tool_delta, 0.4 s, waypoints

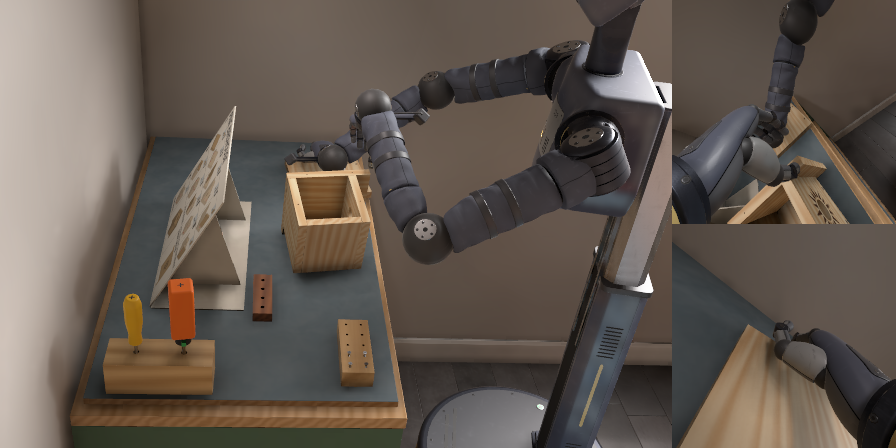R 28 1080 1888, -5 91 42, -11 -42 90, 0, tips 54 89 71, 21 90 125, 4 94 126, -12 93 122, -27 88 109. L 146 858 1587, 1 99 14, -3 15 -99, 46, tips 16 -16 124, 21 -77 125, 4 -77 125, -13 -78 122, -28 -80 109. Base. Camera 1093, 4 55 83, 100 -8 0

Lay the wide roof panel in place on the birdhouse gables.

R500498473500500500500t500500501i501504501m500500500r499501498l496503499 L500500500500500500499t500500500i500500500m500501500r500501500 B500500500
